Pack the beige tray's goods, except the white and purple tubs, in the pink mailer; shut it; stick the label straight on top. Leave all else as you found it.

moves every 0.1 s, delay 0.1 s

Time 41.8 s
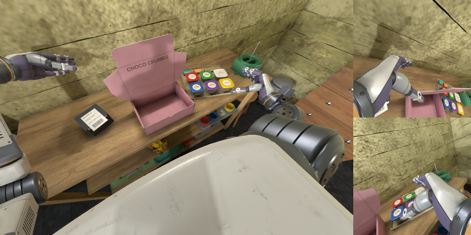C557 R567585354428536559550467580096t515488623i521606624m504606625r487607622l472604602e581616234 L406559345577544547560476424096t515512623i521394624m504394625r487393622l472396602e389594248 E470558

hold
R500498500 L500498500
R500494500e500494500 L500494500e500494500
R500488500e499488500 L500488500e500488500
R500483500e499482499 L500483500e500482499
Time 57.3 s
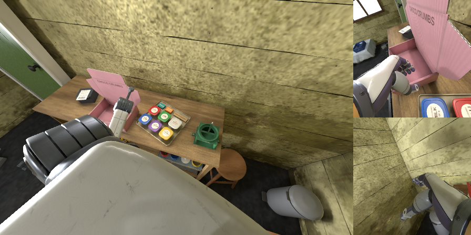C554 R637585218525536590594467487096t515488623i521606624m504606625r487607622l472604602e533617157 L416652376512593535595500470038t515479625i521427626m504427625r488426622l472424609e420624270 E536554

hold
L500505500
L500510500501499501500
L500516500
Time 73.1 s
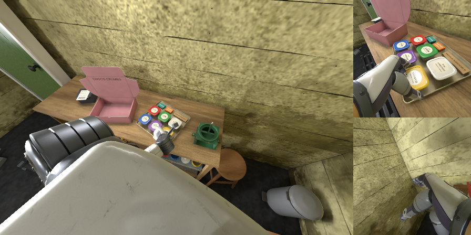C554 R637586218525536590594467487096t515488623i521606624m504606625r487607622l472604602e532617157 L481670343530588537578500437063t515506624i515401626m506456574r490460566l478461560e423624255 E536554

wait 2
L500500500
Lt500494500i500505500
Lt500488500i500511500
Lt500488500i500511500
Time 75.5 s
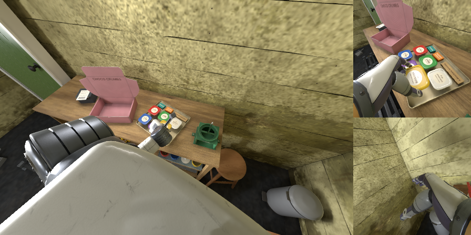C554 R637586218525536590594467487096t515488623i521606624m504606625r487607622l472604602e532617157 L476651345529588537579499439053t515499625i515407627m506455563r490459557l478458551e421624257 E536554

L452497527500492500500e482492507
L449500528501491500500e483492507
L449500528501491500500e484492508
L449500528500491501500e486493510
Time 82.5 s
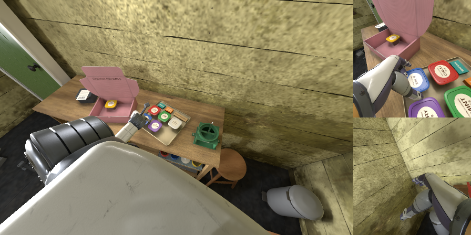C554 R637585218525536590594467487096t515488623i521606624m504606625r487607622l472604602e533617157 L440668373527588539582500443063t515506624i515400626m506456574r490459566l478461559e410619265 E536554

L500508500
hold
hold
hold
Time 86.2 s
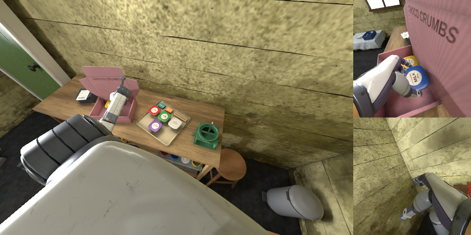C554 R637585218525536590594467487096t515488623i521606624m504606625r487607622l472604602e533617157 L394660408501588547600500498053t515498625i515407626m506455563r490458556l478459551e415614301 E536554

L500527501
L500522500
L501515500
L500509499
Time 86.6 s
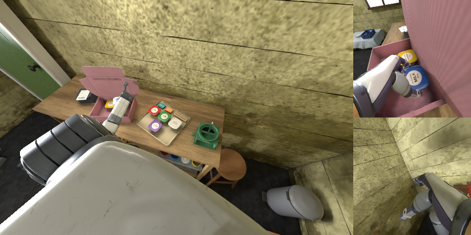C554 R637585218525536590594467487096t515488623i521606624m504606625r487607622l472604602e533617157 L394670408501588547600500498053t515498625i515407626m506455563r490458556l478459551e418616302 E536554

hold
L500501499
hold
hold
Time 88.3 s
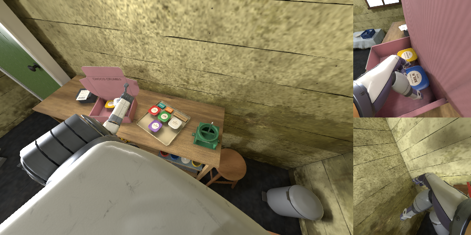C554 R637585218525536590594467487096t515488623i521606624m504606625r487607622l472604602e533617157 L394671408501588548600500498062t515506624i515401626m506456572r490460562l478461556e418616302 E536554

L500488500r500500502
L500477499r500500502l500500502e490496497
L503470496500502501500r500500502
L507468492499506501500
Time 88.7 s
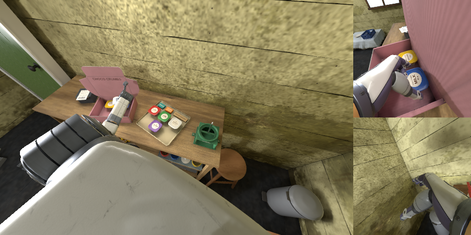C554 R637585218525536590594467487096t515488623i521606624m504606625r487607622l472604602e533617157 L394664408501588548600500498063t515506624i515400626m506456574r490459565l478461559e415615300 E536554

L513474488498512502500
L520483484498518503500
L526493480498522504500e479496471
L529498479498524504500e478493470
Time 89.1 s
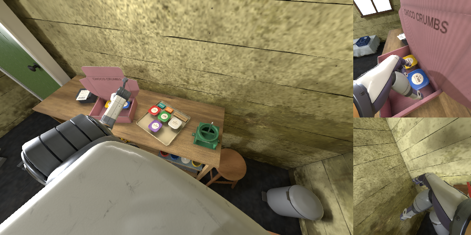C554 R637585218525536590594467487096t515488623i521606624m504606625r487607622l472604602e533617157 L401654402507589545598504478063t515506624i515400626m506456574r490459565l478461559e407614291 E536554

L530500479498526504500e478490473
L529500479498526504500e478488476
L530500478498526504500e478485479
L530500478498526504500e479483483
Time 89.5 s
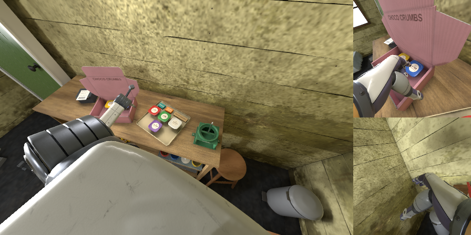C554 R637586218525536590594467487096t515488623i521606624m504606625r487607622l472604602e533617157 L413654394515591539585508448063t515506624i515400626m506456574r490459565l478461559e400611282 E536554

L530500479497525504500e479481488
L530500479497525504500e479479492
L531500481498526504500e480477498
L533501484498526504500e482477505
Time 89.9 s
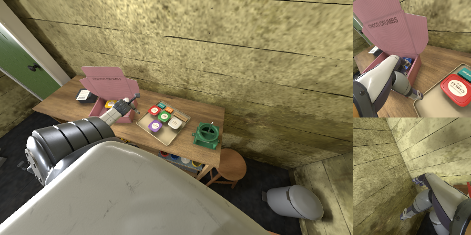C554 R637586218525536590594467487096t515488623i521606624m504606625r487607622l472604602e533617157 L427654383522594527555511417063t515506624i515400626m506456574r490459565l478461559e390600277 E536554

L535502489497526504500e485477515
L536503495497526504500e488477525
L537503499498526504500e492477533
L539503501498526504500e495476538
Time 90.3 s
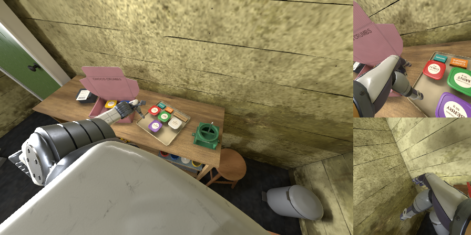C554 R637585218525536590594467487096t515488623i521606624m504606625r487607622l472604602e533617157 L441655378524596516524510404063t515506624i515400626m506456574r490459565l478461559e385593282 E536554

L539503501497525504500e499475542
L539503500497526505500e503475545
L539503500498526505500e508477545
L538503500498525504500e512480543
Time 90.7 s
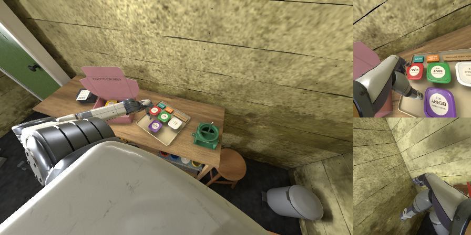C554 R637586218525536590594467487096t515488623i521606624m504606625r487607622l472604602e533617157 L459657378520598503481506402063t515506624i515400626m506456574r490459565l478461559e386581304 E536554

L537504501497525504500e516489537
L534506501497523504500e519500529
L530508500498520503500
L522512499499515502500
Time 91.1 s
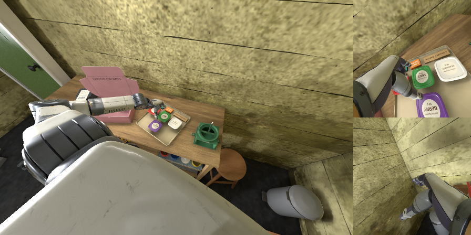C554 R637585218525536590594467487096t515488623i521606624m504606625r487607622l472604602e533617157 L474659378513599493449501414063t515506624i515400626m506456574r490459565l478461559e393580317 E536554

L514514499500509501500
L506512500
L501508500
L499504499
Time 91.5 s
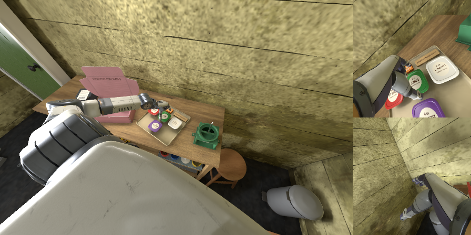C554 R637586218525536590594467487096t515488623i521606624m504606625r487607622l472604602e533617157 L479664377511599492439500421063t515506624i515400626m506456574r490459565l478461559e397584318 E536554

hold
L500500500
hold
L500501500499499500500
L500504500499498500500
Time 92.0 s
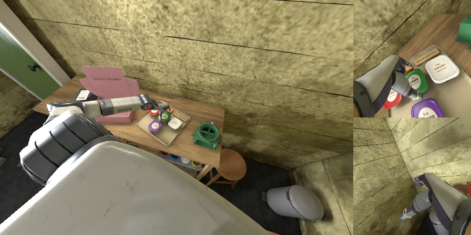C554 R637586218525536590594467487096t515488623i521606624m504606625r487607622l472604602e533617157 L479665377511599492440500420063t515506624i515400626m506456574r490459565l478461559e397585318 E536554

L499507500500498499500
L499511500500498499500
L500511500
L500509500
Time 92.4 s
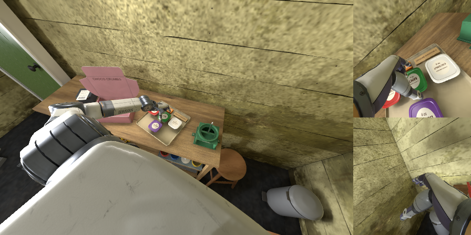C554 R637586218525536590594467487096t515488623i521606624m504606625r487607622l472604602e533617157 L479669377512599491442500419063t515506624i515400626m506456574r490459565l478461559e398588317 E536554

L500506500
hold
hold
hold
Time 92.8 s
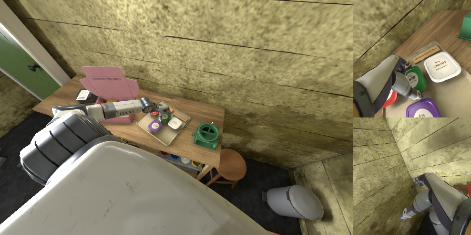C554 R637586218525536590594467487096t515488623i521606624m504606625r487607622l472604602e533617157 L479671377512599491442500419063t515506624i515400626m506456574r490459565l478461559e398589317 E536554

Lt500488500i500509500
hold
Li500509499
Lt500501500i500499500
Lt500497501i500504502m500500499r500500499l501500499
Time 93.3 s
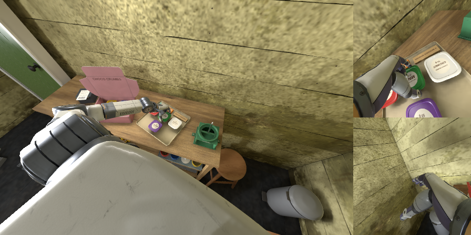C554 R637585218525536590594467487096t515488623i521606624m504606625r487607622l472604602e533617157 L479671377512599491442500419054t515499624i515406625m506456574r490459565l478461559e398589317 E536554

Lt501491501i501509502m500500497r500500497l501500497
Li500511502
Lt500490501i500510501m500500497r500500497
Li500510501m500500497r500500497l501499497
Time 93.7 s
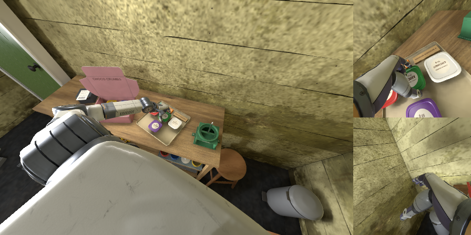C554 R637586218525536590594467487096t515488623i521606624m504606625r487607622l472604602e533617157 L479671377512599491442500419053t515499625i515407626m506456571r490459562l479461557e398589317 E536554

Lm500500497
Lt500489500m500500497r500500497
L500498500m500500497r500499497l500500498
L500495500
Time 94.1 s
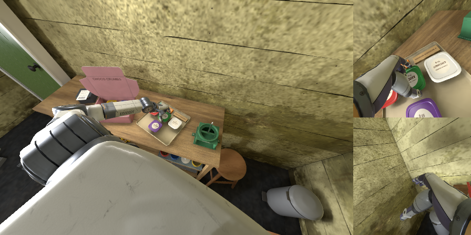C554 R637586218525536590594467487096t515488623i521606624m504606625r487607622l472604602e533617157 L479670377512599491442500419052t515498625i515407626m506456567r490459559l479460554e398588317 E536554

L500487500t501490501m500500497r500499498l500499498
L500477500
L499466501500499500500
L496459501500497500500m500499498r500499499l500499499
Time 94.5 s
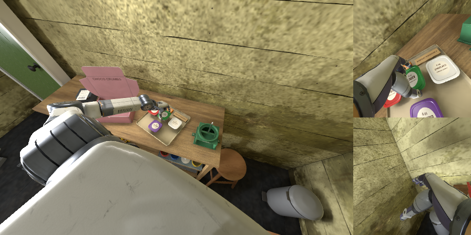C554 R637585218525536590594467487096t515488623i521606624m504606625r487607622l472604602e533617157 L478661377512599492442500418052t515499625i515407626m506456564r490458557l479459552e395583318 E536554

L488463501500493500500
L477472502500488500500
L467484503499483500500
L459493504499478500500
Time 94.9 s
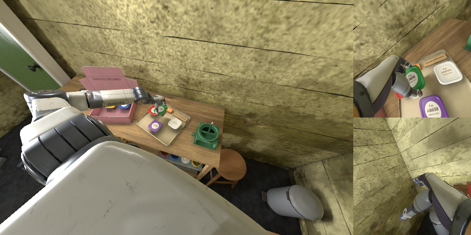C554 R637586218525536590594467487096t515488623i521606624m504606625r487607622l472604602e532617157 L471650378513599493453500412053t515499625i515407626m506455562r490458557l478458551e390572318 E536554

L458498504500476501500e492459503
L462500504500478501500e502451514
L467500504500481500500e511447521
L464500504500479500500
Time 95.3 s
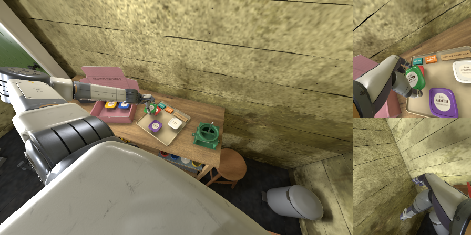C554 R637585218525536590594467487096t515488623i521606624m504606625r487607622l472604602e533617157 L453649380514599498486500401053t515499625i515407626m506455562r490458557l478458551e389549322 E536554

L458500504500476500500
L453499505500474500500
L452499505500473500500
L452499505500473500500
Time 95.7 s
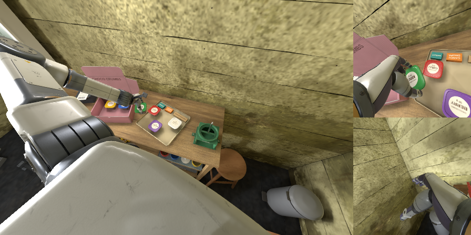C554 R637585218525536590594467487096t515488623i521606624m504606625r487607622l472604602e533617157 L437649382514599502518500402053t515499625i515407626m506455562r490458557l478458551e392538325 E536554

L454500505500474500500
L455501504499474501500e503492502
L455500504499475501500e504493503
L453500505500474501500e503495502
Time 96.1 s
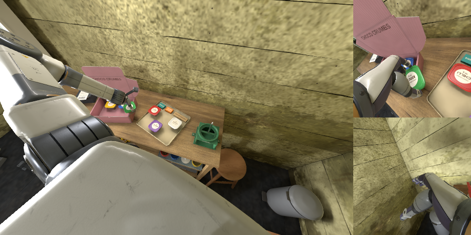C554 R637586218525536590594467487096t515488623i521606624m504606625r487607622l472604602e533617157 L417649384512599507554499416053t515499625i515407626m506455562r490458557l478458551e393534325 E536554

L454500505500474500500
L454500504500474500500t499490501r499499499
L454499505500474501500
L455500505500475501500
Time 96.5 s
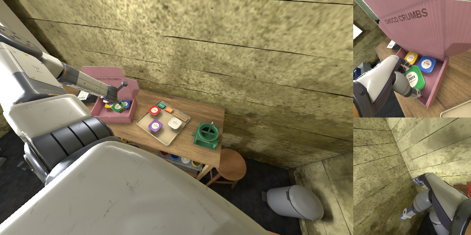C554 R637585218525536590594467487096t515488623i521606624m504606625r487607622l472604602e533617157 L397649387509599511581499442053t515499625i515407626m506455562r490457556l478458551e393532326 E536554

L454500505500475501500
L455500505500475500500
L456501505500475500500
L462505504499478501500
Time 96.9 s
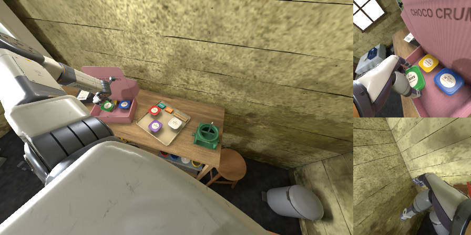C554 R637585218525536590594467487096t515488623i521606624m504606625r487607622l472604602e533617157 L378649389504599514597499475053t514499625i515407626m506455562r489457556l478458551e392536325 E536554

L470512503499483501500
L481520502500490500500
L491527501501495500500
L497531500e496551486
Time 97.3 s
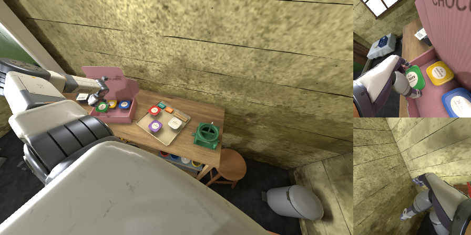C554 R637585218525536590594467487096t515488623i521606624m504606625r487607622l472604602e533617157 L366657390501599513600499497053t514499625i515407626m506455562r489457556l478458551e388555320 E536554

L499532500t501490500e501548488
L500529499500500501500e505538492
L502523501
L501515500
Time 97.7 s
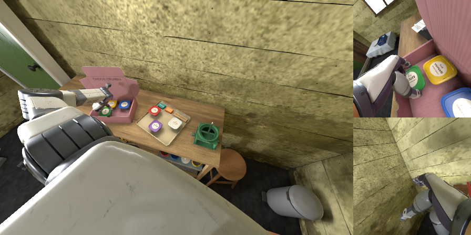C554 R637585218525536590594467487096t515488623i521606624m504606625r487607622l472604602e533617157 L366669390501599513600500498053t515499625i515407626m506455562r489457556l478458551e389572316 E536554

L500508500
hold
hold
hold
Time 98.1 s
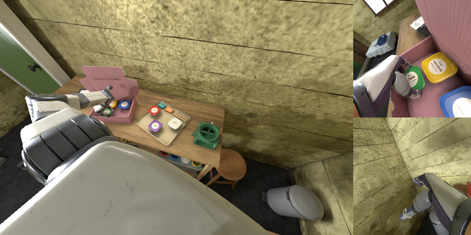C554 R637585218525536590594467487096t515488623i521606624m504606625r487607622l472604602e533617157 L366671390500599513600500498053t515499625i515407626m506455562r489457556l478458551e390574316 E536554

L500501500
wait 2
Lt500493501i500506501
Lt500499500i500502500
Lt500502500i500499500
Lt500504500i500497500
Li500497500
Lt500503500m500500501r500500501
Lt500503500m500501505r500500503l500500503
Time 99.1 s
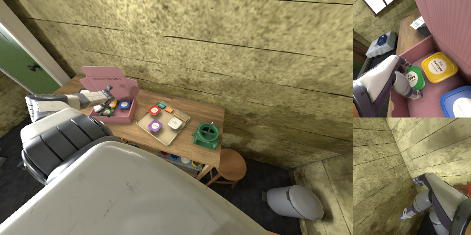C554 R637585218525536590594467487096t515488623i521606624m504606625r487607622l472604602e533617157 L366671390500599513600500498060t515503625i515403626m506455563r489457556l478458551e390575316 E536554

Li500499500m500501506r501503506l500501503
L500499500i500498500m500500506r500501503l501502506
L500496500m500500506r500502506l500501503
L499490500m500500505r500501505
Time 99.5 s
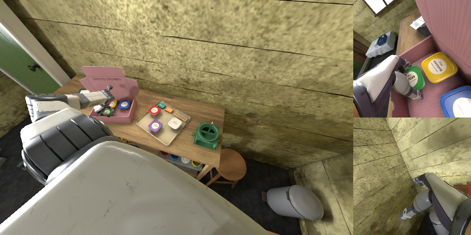C554 R637585218525536590594467487096t515488623i521606624m504606625r487607622l472604602e533617157 L366671390500599513600500498062t514506625i515402626m506456570r490459561l478460556e390574316 E536554

L499479499i500498499m500501504l500500502
L503471498
L511468498500502500500m500500501
L523472499500504500500l501500501
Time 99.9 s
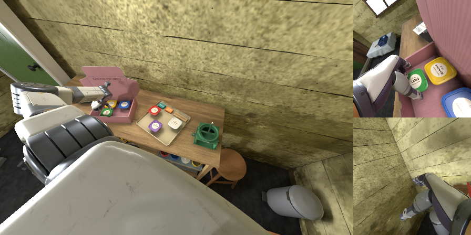C554 R637585218525536590594467487096t515488623i521606624m504606625r487607622l472604602e533617157 L368660390500599514600500497060t514506625i515404627m506457574r490460566l478460558e387560318 E536554

L537483501499507500500
L547494502499509499500t501501500
L554500504500510499500l500501501
L556502504500510500500
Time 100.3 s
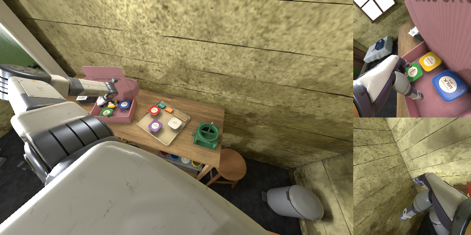C554 R637585218525536590594467487096t515488623i521606624m504606625r487607622l472604602e532617157 L386655390502599513599500485061t515507625i515404627m506456574r490460566l479460559e387555320 E536554

L557503504500510500500
L557503504500510500500
L558503505500511500500
L557503505500511499500
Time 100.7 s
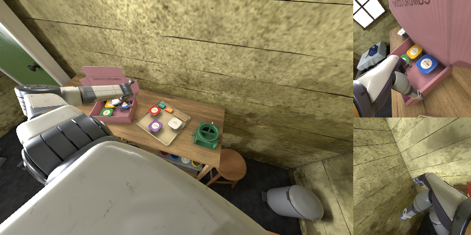C554 R637585218525536590594467487096t515488623i521606624m504606625r487607622l472604602e533617157 L408656392503599513596500472061t515507625i515404627m506456574r490460566l479461559e389567318 E536554

L557503504501511499500
L557504503501511500500
L557504504500510500500
L557504504500510500500
